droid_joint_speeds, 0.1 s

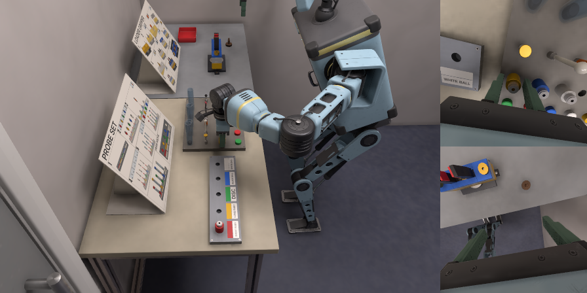R joints 23 110 20 113 115 -96 29, 380 -441 218, 0 0 -100, 0 -100 0, 110. L joints 114 54 -92 107 -93 86 -127, 494 278 18, 1 0 -100, 1 -100 0, 38. Torso joints 404. Base. Camera 516 1237 935, -1 -71 -70, -100 2 0

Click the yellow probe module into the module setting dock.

[0.00, 0.00, 0.00, 0.00, 0.00, 0.00, 0.00, 0.00, 0.00, 0.00, 0.00, 0.00, 0.00, 0.00, 0.00, 0.97, 0.000, 0.000, 0.000, 0.00]
